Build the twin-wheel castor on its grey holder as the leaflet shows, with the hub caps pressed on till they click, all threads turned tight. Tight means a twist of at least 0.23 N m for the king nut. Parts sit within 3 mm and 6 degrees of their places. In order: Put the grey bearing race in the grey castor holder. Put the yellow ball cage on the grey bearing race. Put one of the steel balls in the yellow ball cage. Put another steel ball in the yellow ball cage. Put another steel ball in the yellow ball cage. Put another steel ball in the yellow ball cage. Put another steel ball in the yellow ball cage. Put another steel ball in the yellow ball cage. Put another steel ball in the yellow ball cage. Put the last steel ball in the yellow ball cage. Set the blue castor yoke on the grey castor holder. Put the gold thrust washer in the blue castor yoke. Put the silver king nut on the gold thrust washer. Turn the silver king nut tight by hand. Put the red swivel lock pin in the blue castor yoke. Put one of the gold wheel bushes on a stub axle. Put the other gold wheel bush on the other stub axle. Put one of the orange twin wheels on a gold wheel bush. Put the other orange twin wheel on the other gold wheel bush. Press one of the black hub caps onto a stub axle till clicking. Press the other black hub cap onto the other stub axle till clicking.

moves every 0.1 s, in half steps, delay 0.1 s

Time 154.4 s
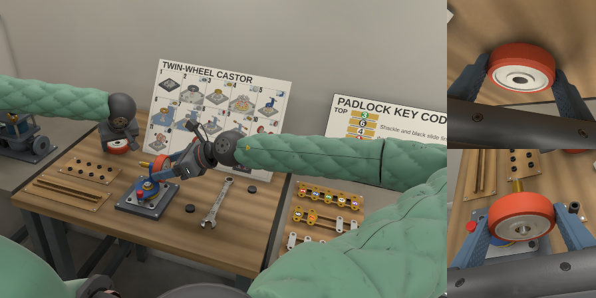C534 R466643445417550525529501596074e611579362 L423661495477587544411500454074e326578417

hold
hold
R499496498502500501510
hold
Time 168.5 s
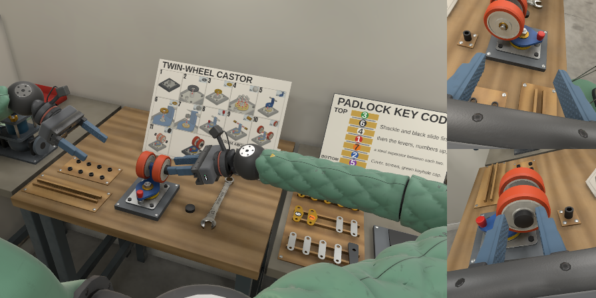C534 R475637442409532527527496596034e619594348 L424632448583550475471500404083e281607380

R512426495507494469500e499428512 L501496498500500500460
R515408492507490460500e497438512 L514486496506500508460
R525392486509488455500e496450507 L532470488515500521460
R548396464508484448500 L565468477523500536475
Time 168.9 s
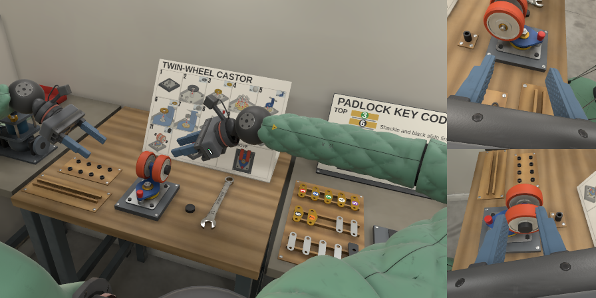C534 R478620441418553524519486597034e620578347 L426631448581553477471501404051e281606381

R574424436506482448500 L592482468526502547500
R592458416506480450500 L608498464529504552500
R602482404503478451500 L614500466530504554500
R604500398502476451500 L610504465528504554500e637422603
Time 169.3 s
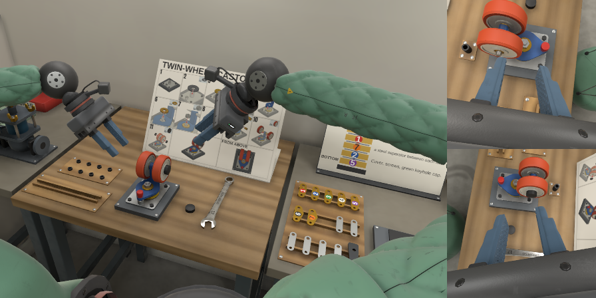C534 R494607428440578519500477597034e624566339 L445628441558580488468510406037e294591396

R602504396500476450500 L605504465526506553500e657416600
R599504399497474451500 L601502466525506553500e672414588
R594504402494474455500e516494442 L595500467523506550500e683428575
R592504403492474456500 L590510467523506550500e686454561
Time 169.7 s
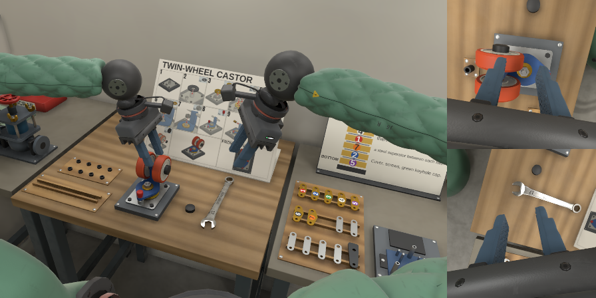C534 R516608407468594511475481595034e630564323 L467629435523597503460513409037e324574416

R589504407491474458500 L581528471519506549500
R578508416490476462500 L572554475518506553500
R559512438492482471500 L551582483518508555500
R535512458493488481500 L529596487516508552500e657504509
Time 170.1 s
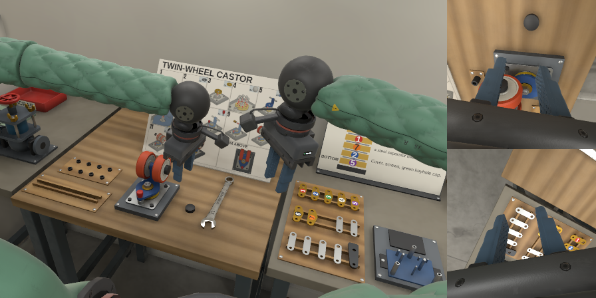C534 R534609390494600503457495590034e633565309 L484637430487598517451509413037e362564426

R514508479494494490500 L508592494514506546500e630516502
L498566499511502534500e590518498
L494538498507502519500e552516498
L495516496502502509500
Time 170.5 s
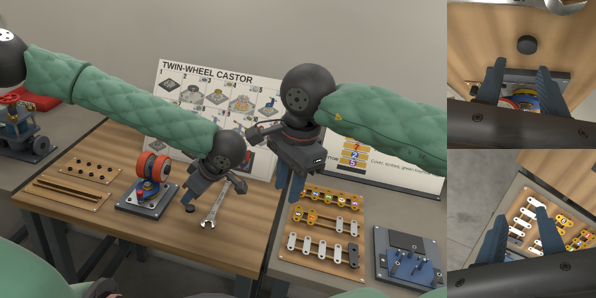C534 R538611387500600500453500588034e633566307 L487654429461589525447501415037e388565427

L497500497
L499498498500500500500
hold
hold
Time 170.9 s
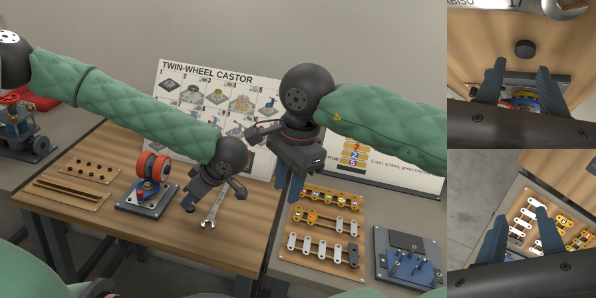C534 R537611386500600500453500589034e634566307 L486656429458587527446500416037e391566427

L499510498
L499522498
L497524497
L496518499
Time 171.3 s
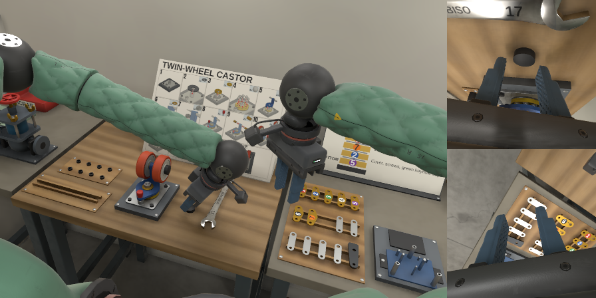C534 R538611386500600500453500588034e634566307 L487660429458587527446500416037e392568427

L498510499
hold
hold
L497496497500500500480
hold
